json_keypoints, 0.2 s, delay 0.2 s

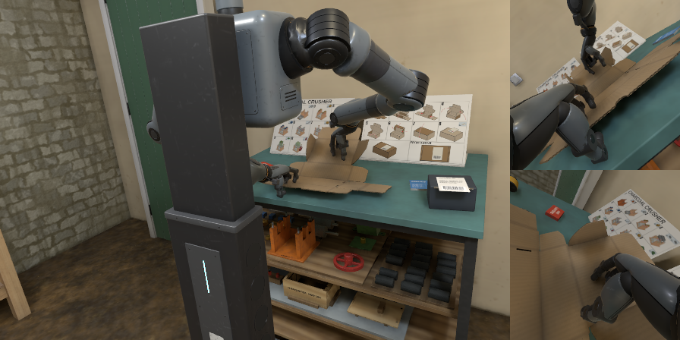R 633 -50 86, 1 1 -100, 72 69 1, 34, tips 17 11 124, 27 80 125, 6 44 75, -13 40 66. L 387 62 20, 46 -7 -89, -88 14 -46, 29, tips 17 -15 108, 27 -78 109, 6 -44 75, -13 -40 67. Base. Camera -665 -506 482, 79 53 -30, 53 -84 -10
{"right": {"points": [631.8, -50.4, 205.6, 613.2, -68.5, 85.3, 652.3, -31.0, 85.8], "thumb": [17.2, 11.5, 123.8], "index": [26.6, 80.2, 125.0], "middle": [5.6, 43.9, 74.9], "ring": [-13.1, 40.3, 66.4]}, "left": {"points": [331.9, 70.4, 126.0, 364.9, 65.0, 8.2, 408.1, 58.1, 30.9], "thumb": [17.1, -14.8, 108.2], "index": [26.8, -77.5, 108.8], "middle": [5.6, -43.7, 75.2], "ring": [-13.1, -40.3, 66.9]}, "base": [0.0, 0.0, 0.000]}

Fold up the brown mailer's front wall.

{"right": {"points": [609.5, -49.8, 222.5, 591.0, -68.1, 102.3, 629.9, -30.2, 102.8], "thumb": [17.1, 11.8, 123.8], "index": [26.6, 79.8, 125.0], "middle": [5.6, 44.0, 74.6], "ring": [-13.1, 40.3, 66.5]}, "left": {"points": [337.2, 70.8, 125.5, 369.0, 65.6, 7.3, 412.3, 58.7, 29.5], "thumb": [17.0, -15.8, 107.2], "index": [26.7, -77.1, 108.9], "middle": [5.6, -43.8, 75.5], "ring": [-13.1, -40.4, 67.2]}}
